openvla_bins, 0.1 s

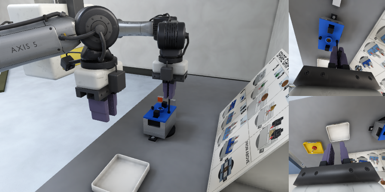R -86 34 437, 1 92 40, 39 -37 84, 19. L 78 -9 634, 2 92 40, 93 13 -34, 5. Base. Camera 390, -2 -92 -40

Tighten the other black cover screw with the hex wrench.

128 128 128 128 128 128 53 128 122 126 128 128 128 0 128 128 128
